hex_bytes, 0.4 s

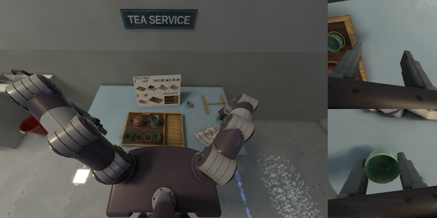R 496 849 447, 1 100 1, -100 0 4, 52. L -437 713 278, 1 100 -1, -95 1 32, 68. Base. Head 0 57. Camera 910, 0 84 54, 100 0 0

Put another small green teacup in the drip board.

8EBB135C97FC7FD5F08FE80080080080080080046C800800800800800
